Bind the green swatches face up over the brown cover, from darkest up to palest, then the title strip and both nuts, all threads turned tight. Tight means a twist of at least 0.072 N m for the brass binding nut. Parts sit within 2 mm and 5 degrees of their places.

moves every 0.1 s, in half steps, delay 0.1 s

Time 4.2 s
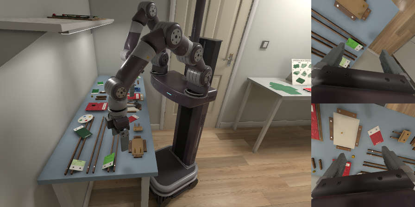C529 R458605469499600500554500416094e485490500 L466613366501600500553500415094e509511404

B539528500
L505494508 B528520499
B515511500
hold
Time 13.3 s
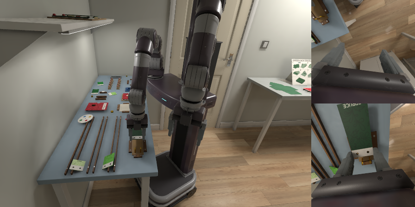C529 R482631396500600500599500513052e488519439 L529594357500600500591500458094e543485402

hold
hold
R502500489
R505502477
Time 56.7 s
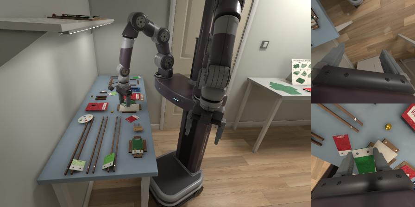C529 R454626469500600501419499558052e473503482 L545594360500600500591500458094e559485405

R540500388498470499500
R545500377498468499500
R547498374496466500500
R547498374496466500500
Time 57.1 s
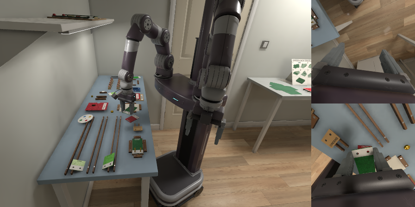C529 R461626449499600502410499543052e480505469 L545594360500600500591500458094e559485405

R547498374497466498500
R547500374498466499500
R547500374497466498500
R547500374497466498500
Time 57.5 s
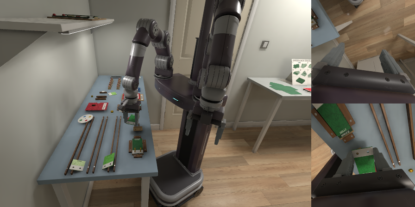C529 R472626419499600501401499516052e488510455 L545594360500600500591500458094e559485405

R544502379497466498500
R539502394498472499500
R533500414497476501500
R523500441496484500500
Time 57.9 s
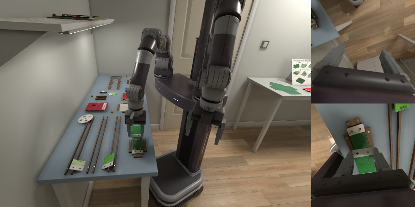C529 R481627396500600501400500494052e494519443 L545594359500600500591500458094e559485405

R513500465497490498500
R505498484
R502498497
hold
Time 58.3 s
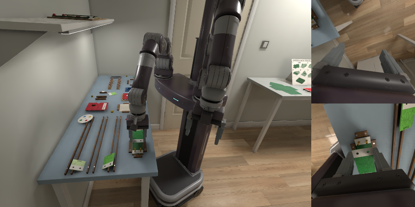C529 R484627389500600500401500488052e496524439 L545594360500600500591500458094e559485405

hold
R500510496
R501524491
R501532491
R502530494499498502500
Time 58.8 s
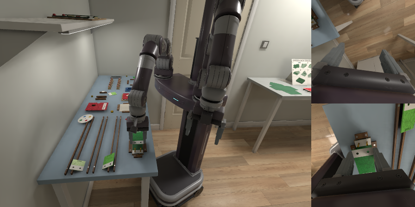C529 R484630388501600500401501488052e496526438 L545594360500600500591500458094e559485405

R501522498
R502512501
R501508503
R501510503
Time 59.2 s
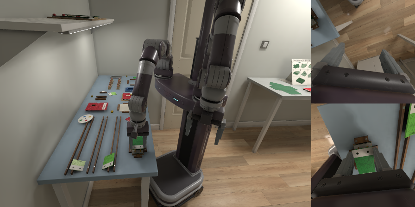C529 R484635386500600500401500487052e496530436 L545594359500600500591500458094e559485405

R501512503
R502510501
R502506501
R501500503
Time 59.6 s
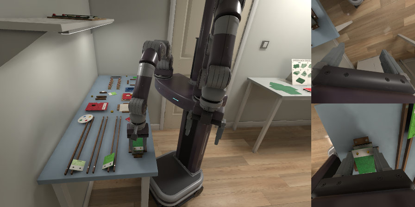C529 R484637387500600500401500487052e496532436 L545594360500600500591500458094e559485405

hold
hold
hold
hold
R501504503
